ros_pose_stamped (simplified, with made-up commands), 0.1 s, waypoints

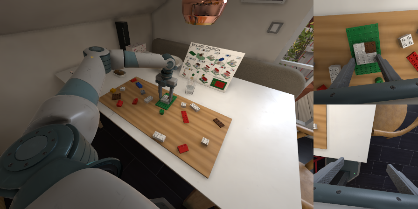R 420 -310 331, 0 0 -100, 0 -100 0, 128. L 643 394 48, 0 0 -100, 10 -99 0, 65. Base. Head 38 43. Camera 120 51 579, 57 45 -69, 62 -78 0
right_pose: {position: {x: 0.4202, y: -0.3103, z: 0.3308}, orientation: {x: -1.000, y: 0.000, z: 0.001, w: 0.000}}
right_gripper: {position: 0.1280}
left_pose: {position: {x: 0.6432, y: 0.3942, z: 0.0480}, orientation: {x: -0.999, y: -0.050, z: 0.000, w: 0.000}}
left_gripper: {position: 0.0648}
base: {forward: 0.0000, left: 0.0000, turn_left: 0.000}
head: {pan: 0.671, tilt: 0.755}

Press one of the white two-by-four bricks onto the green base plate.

right_pose: {position: {x: 0.4206, y: -0.3105, z: 0.3305}, orientation: {x: -1.000, y: 0.000, z: 0.001, w: 0.000}}
left_pose: {position: {x: 0.6291, y: 0.3862, z: 0.0748}, orientation: {x: -0.999, y: -0.046, z: 0.003, w: 0.000}}
base: {forward: 0.0002, left: -0.0001, turn_left: 0.000}
head: {pan: 0.656, tilt: 0.755}
